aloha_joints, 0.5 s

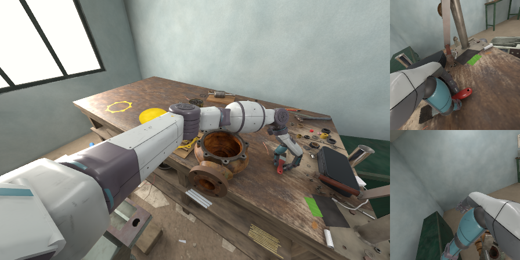R joints 20 124 22 121 -120 93 -10, 671 -525 540, 81 -26 -52, -30 -95 0, 119, tips 21 -14 152, 30 130 154, 6 130 155. L joints 105 14 -87 60 114 -66 -51, 800 -107 23, -18 2 -98, 2 100 1, 18, tips 23 -37 153, 30 -76 155, 7 -75 154. Torso joints 425. Base. Head 32 38. Camera 213 46 571, 67 42 -61, 53 -85 0
[1.832, 0.252, -1.526, 1.051, 1.988, -1.146, -0.888, 0.15, 0.023, -0.037, 0.153, 0.030, -0.076, 0.155, 0.007, -0.075, 0.154, 0.347, 2.170, 0.383, 2.109, -2.091, 1.619, -0.176, 1.00, 0.021, -0.014, 0.152, 0.030, 0.130, 0.154, 0.006, 0.130, 0.155, 0.425, 0.000, 0.000, 0.000, 0.564, 0.661]

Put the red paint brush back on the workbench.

[1.832, 0.251, -1.526, 1.050, 1.988, -1.146, -0.889, 0.38, 0.021, -0.024, 0.153, 0.030, -0.091, 0.155, 0.006, -0.092, 0.154, 0.346, 2.170, 0.383, 2.108, -2.091, 1.618, -0.176, 1.00, 0.021, -0.014, 0.152, 0.030, 0.130, 0.154, 0.006, 0.130, 0.155, 0.425, 0.000, 0.000, 0.000, 0.563, 0.661]
